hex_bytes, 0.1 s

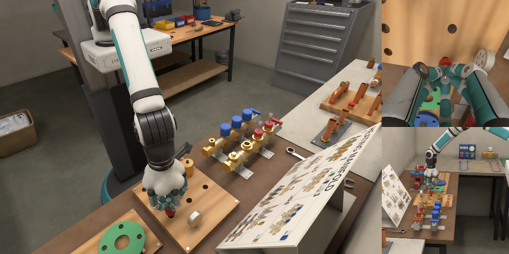R -84 515 349, 0 100 0, 0 0 -100, 11, tips 0 -13 146, 13 -4 145, 8 11 146, -8 11 146, -13 -4 146. Base. Camera 585, -3 61 79, 100 5 0

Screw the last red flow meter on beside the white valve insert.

8557BC7647FE801755FFF80080D7FA7EC8067F87F87EB7F880D7F27F68148067F2800800800
